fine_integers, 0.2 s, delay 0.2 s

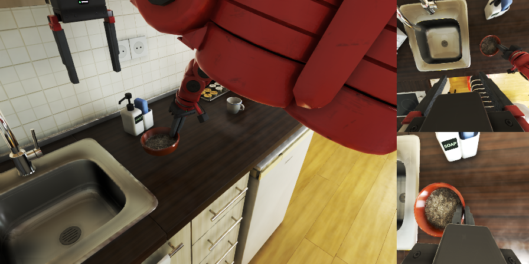R 714 29 984, 35 7 -93, -10 -99 -12, 6. L 662 265 1280, 0 0 -100, 0 -100 0, 80. Camera 179 453 1459, 58 -58 -57, -71 -71 1
71411,2925,98372,-29896,1888,-5420,571,66235,26511,127962,31401,1,-30,8000

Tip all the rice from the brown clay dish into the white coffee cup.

73174,-1252,99563,-29852,3862,-5441,0,66210,26536,127959,31410,5,-15,8000
